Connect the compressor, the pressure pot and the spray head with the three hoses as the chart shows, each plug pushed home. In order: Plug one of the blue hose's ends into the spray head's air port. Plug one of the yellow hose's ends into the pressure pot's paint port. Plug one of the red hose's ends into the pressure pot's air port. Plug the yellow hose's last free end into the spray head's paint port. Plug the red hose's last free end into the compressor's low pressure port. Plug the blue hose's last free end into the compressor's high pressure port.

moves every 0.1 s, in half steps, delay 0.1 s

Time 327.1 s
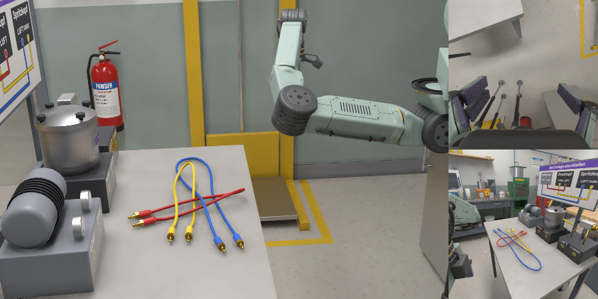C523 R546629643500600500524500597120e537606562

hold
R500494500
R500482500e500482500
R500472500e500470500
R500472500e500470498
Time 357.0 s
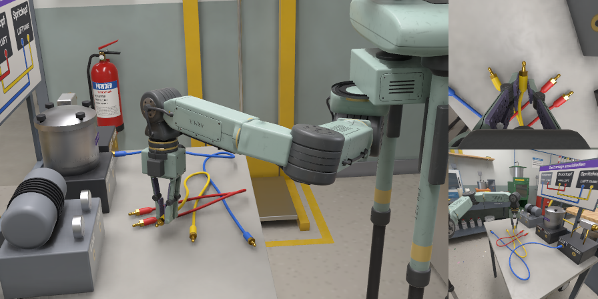C523 R462651522497600491407500538015e536597474

hold
hold
hold
hold
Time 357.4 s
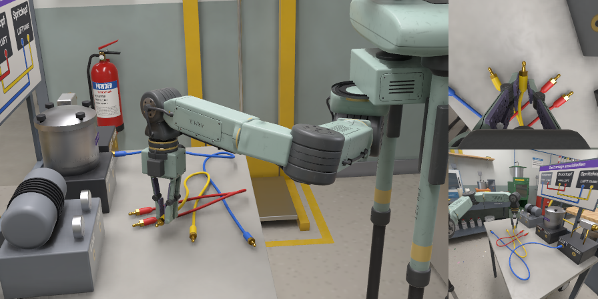C523 R462651522497600491407500538015e536597474

hold
hold
hold
R497498503500512500500
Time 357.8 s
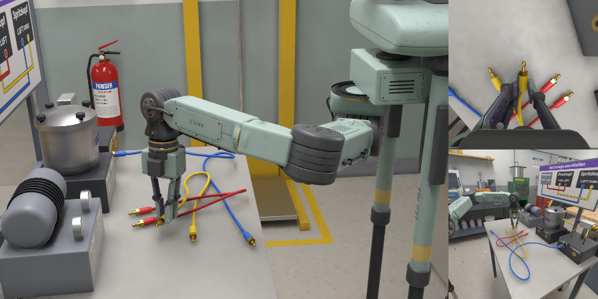C523 R462651522497600491407500538015e536597474

R495498505500522500500
R492498506500530500500
R490498507500534500500
R489496509500538500500
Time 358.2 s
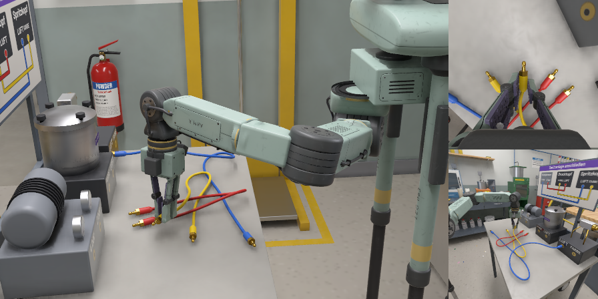C523 R460650523495600492415500552015e535598474

R491496510500540500500
R492496508502540501500
R489496509502540501500
R489496509500538500500
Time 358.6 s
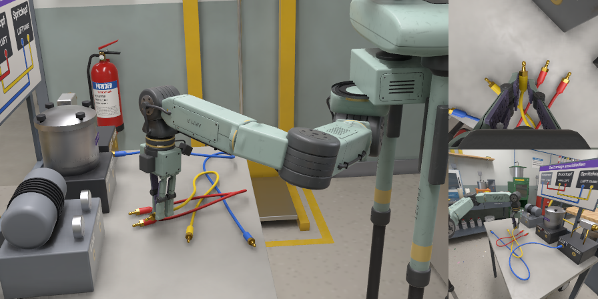C523 R458650525493600494432500574015e534599474

R491498510500538500500
R492498508500540500500
R490496507500538500500
R490496507500540500500
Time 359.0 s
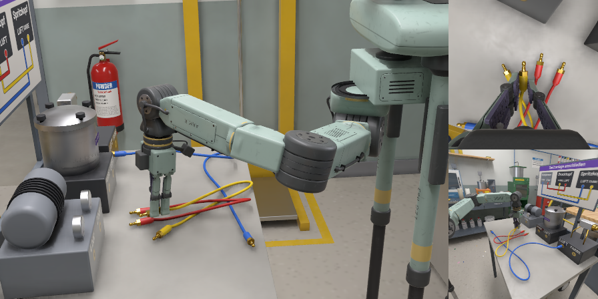C523 R456649527492600496455500590015e532601474

R489496511500540500500
R484496529500538500500
R475498551500536500500
R466500576500526500500
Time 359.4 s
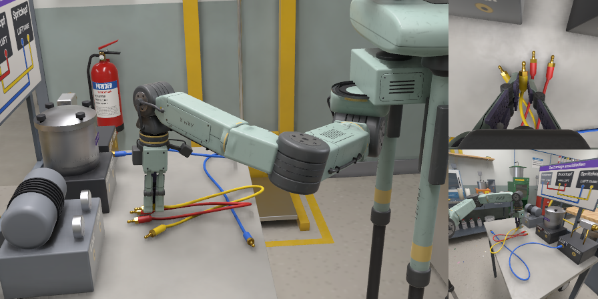C523 R453648531491600498482500598015e530602476

R459500592500514500500
R457498600
R456498598
R455500571
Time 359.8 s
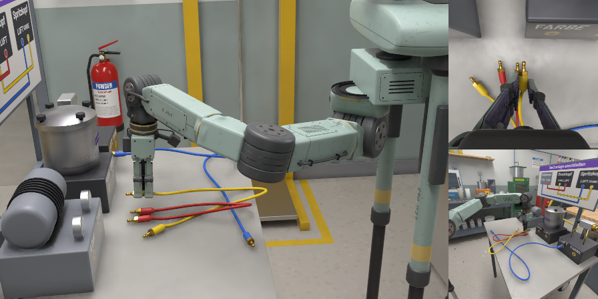C523 R445648550492600499491500600015e516601486

R457500544
R472500517
R488500505
hold
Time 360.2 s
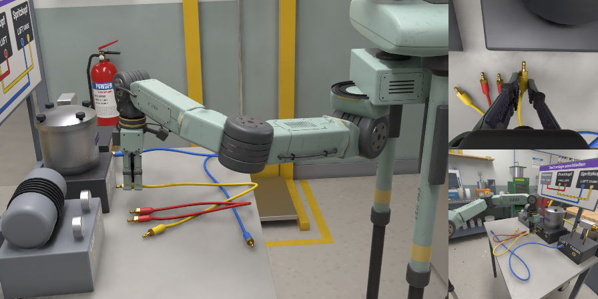C523 R438648558491600499491500600015e507600495

hold
hold
hold
hold
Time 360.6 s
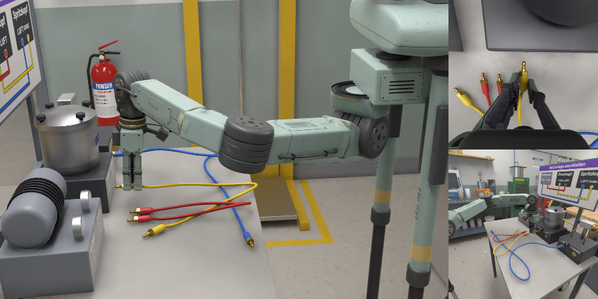C523 R438648558491600499491500600015e507600495

hold
hold
hold
hold
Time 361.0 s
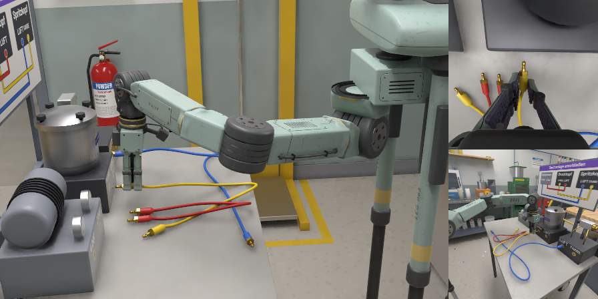C523 R438648558491600499491500600015e507600495

hold
hold
hold
hold
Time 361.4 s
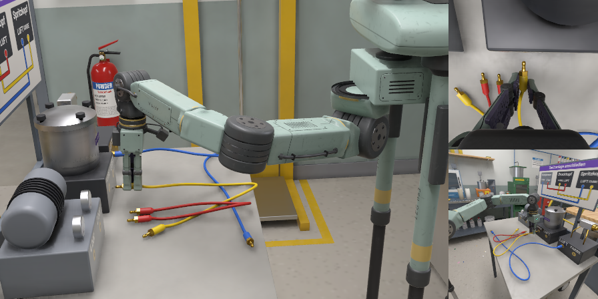C523 R438648558491600499491500600015e507600495

hold
hold
hold
hold
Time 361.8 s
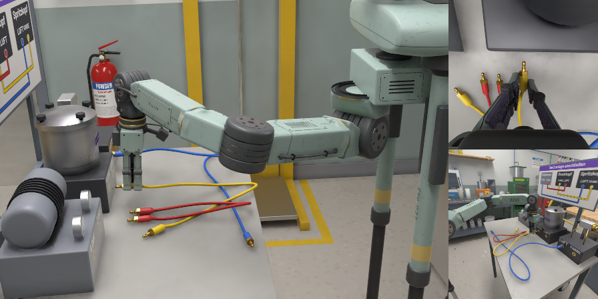C523 R438648558491600499491500600015e507600495

hold
hold
hold
hold
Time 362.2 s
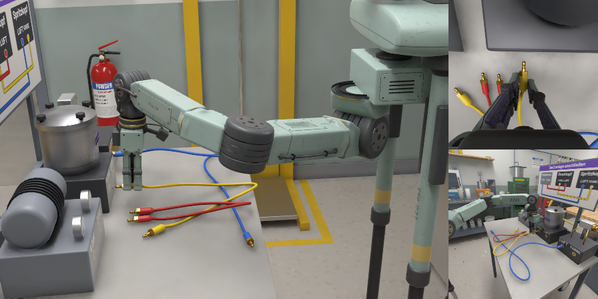C523 R438648558491600499491500600015e507600495

hold
hold
hold
hold
